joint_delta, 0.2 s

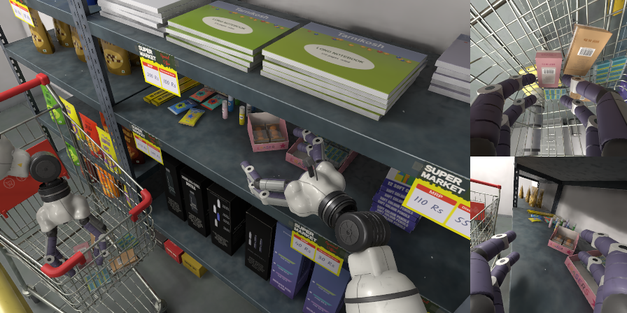R joints 52 11 -47 91 75 -40 50, 817 216 950, 31 94 -16, 93 -27 27, 155, tips 29 -90 235, 29 90 235, -29 90 235, -29 -90 235. L joints 43 102 -76 124 -71 58 -8, 307 578 604, -13 -42 -90, 95 -30 0, 61, tips 29 43 235, 29 -43 235, -29 -43 235, -29 43 235. Torso joints 483. Camera 204 -218 1622, 53 52 -67, 69 -72 -1

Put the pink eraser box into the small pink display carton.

R500500500500500500500501t500500500i500500500m500500500r500500500 L500500500500500500500493t500498499i500502499m500502499r500498499
